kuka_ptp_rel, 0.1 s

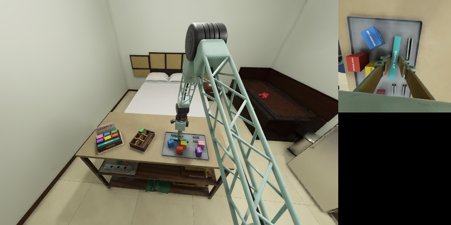R joints -14 52 109 0 19 -70, 745 178 842, 0 0 -100, 99 -11 0, 34. Torso joints 223. Camera 66 217 1665, 79 7 -61, 8 -100 0

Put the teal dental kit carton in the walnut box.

GRIP(16.9)
